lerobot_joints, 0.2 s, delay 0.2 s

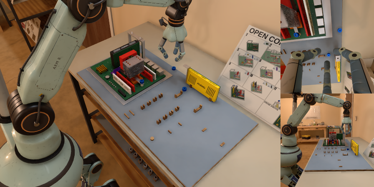R joints 5 25 74 2 70 30, 548 -47 158, 1 2 -100, 81 -59 0, 38, tips 0 -28 146, 23 13 146, -24 13 146. Torso joints 208. Base. Camera -37 -581 726, 42 56 -71, 78 -63 -4
{"j1.pos": 5.5, "j2.pos": 24.8, "j3.pos": 74.2, "j4.pos": 2.2, "j5.pos": 70.5, "j6.pos": 30.1, "grip.pos": 27, "thumb_x.pos": 0.0, "thumb_y.pos": -27.7, "thumb_z.pos": 146.5, "index_x.pos": 23.3, "index_y.pos": 13.4, "index_z.pos": 146.4, "middle_x.pos": -23.7, "middle_y.pos": 13.1, "middle_z.pos": 145.9, "t1.pos": 208.4, "forward.pos": 0.0, "left.pos": 0.0, "turn_left.pos": 0.0}

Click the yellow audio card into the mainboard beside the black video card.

{"j1.pos": 14.4, "j2.pos": 35.8, "j3.pos": 59.4, "j4.pos": 2.8, "j5.pos": 74.8, "j6.pos": -4.2, "grip.pos": 28, "thumb_x.pos": 0.0, "thumb_y.pos": -28.2, "thumb_z.pos": 146.6, "index_x.pos": 24.0, "index_y.pos": 13.9, "index_z.pos": 146.6, "middle_x.pos": -24.5, "middle_y.pos": 13.5, "middle_z.pos": 146.1, "t1.pos": 208.4, "forward.pos": 0.0, "left.pos": 0.2, "turn_left.pos": 0.0}
